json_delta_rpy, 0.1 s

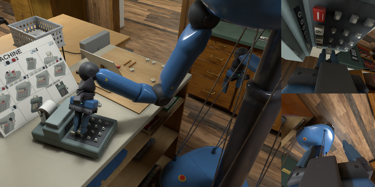R 210 -215 770, 0 0 -100, 0 -100 0, 94. L 115 698 935, -34 37 -86, -73 -68 0, 18. Base. Camera -570 818 1636, 69 -38 -62, -46 -89 3

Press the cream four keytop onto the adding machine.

{"left": {"grip": 0.00}}
